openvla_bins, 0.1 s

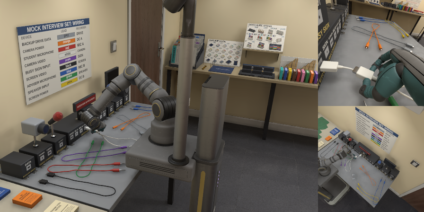R -348 147 1698, -39 63 68, 75 -21 62, 8, tips 15 24 91, 15 52 92, 6 38 53. Base. Camera 806, 4 -93 -36

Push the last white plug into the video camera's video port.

119 133 110 128 117 124 0 128 128 128 128 128 128 128 128 128 128 128 128
